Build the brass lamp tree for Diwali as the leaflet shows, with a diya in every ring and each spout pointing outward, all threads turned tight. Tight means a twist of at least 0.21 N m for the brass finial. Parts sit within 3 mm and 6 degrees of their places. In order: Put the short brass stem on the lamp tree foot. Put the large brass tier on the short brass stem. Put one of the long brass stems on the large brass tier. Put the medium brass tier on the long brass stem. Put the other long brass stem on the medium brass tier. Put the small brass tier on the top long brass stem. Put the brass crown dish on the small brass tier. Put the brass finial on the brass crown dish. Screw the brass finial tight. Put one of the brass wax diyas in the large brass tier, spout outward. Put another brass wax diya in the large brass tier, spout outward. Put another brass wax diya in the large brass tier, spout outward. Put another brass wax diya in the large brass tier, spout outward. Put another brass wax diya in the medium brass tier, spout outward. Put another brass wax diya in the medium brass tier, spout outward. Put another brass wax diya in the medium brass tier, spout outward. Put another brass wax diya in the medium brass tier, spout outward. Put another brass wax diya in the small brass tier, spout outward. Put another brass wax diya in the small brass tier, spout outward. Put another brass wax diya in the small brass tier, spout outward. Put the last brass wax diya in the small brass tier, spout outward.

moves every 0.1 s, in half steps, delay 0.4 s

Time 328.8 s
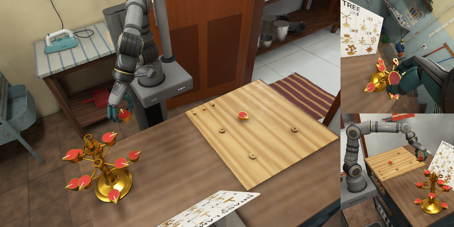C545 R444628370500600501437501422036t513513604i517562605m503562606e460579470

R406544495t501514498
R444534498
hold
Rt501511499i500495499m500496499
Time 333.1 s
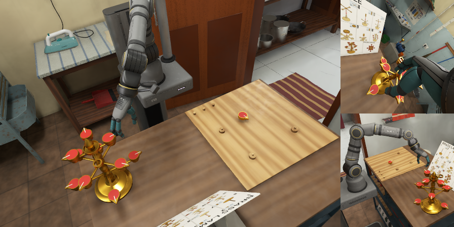C545 R449640367499600500437500422049t512508604i518570605m504570605e464580466

R621556571
R620556573500498500500
R619556575500498500500e538508517
R619556575500498500500
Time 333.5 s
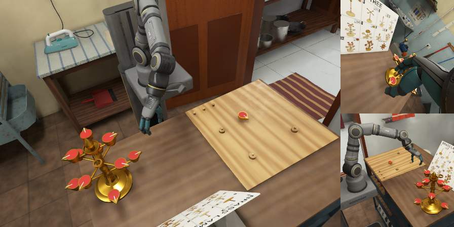C545 R469649375499600500438500422049t512508605i518570605m504570605e467580470

R617556574500496500500
R617556574
R617558574
R619556575501498498500
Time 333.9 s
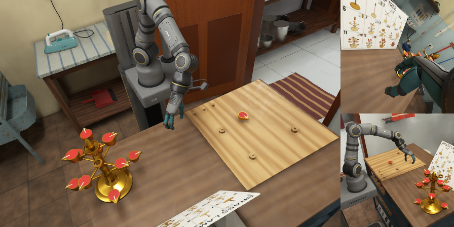C545 R488658386500600500439500421049t512508604i518570605m504570605e470580473

R619556575501498498500
R619556575
R619556575501496498500
R619556575
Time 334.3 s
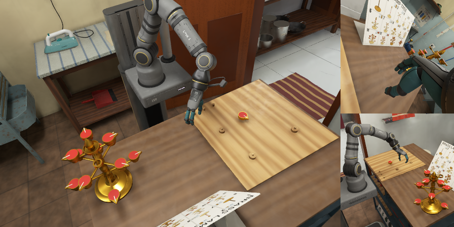C545 R506667397499600500440499420049t512508605i518570605m504570605e479582475

R617556574
R616556575500498500500
R614558574
R610558570
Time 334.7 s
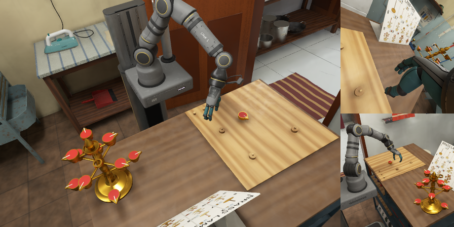C545 R525675409499600500441500419049t512508605i518570605m504570605e489588477

R589558558501498498500
R566556542
R537542524
R519524511499498497500
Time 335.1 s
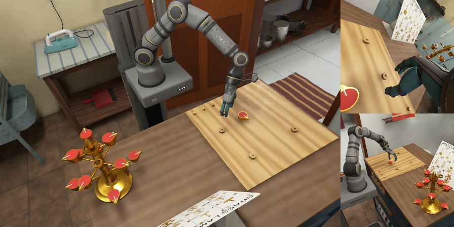C545 R541683419499600500442500419049t512508605i518570605m504570605e500596479

hold
hold
hold
hold
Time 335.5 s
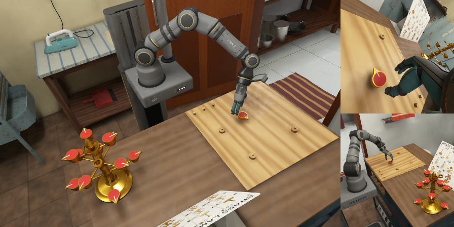C545 R555692428499600500442500418049t512508605i518570605m504570605e508606480

hold
hold
R497496498
hold
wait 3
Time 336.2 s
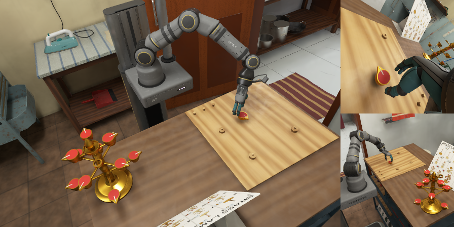C545 R557694429500600500443500418049t512508605i518570605m504570605e508606481

R512514491
R523528483t500503500i500497500m500498500
R527542481t500505500i500495500m500495500
R522544485i500495500
R512534491t500505500i500495500m500495500
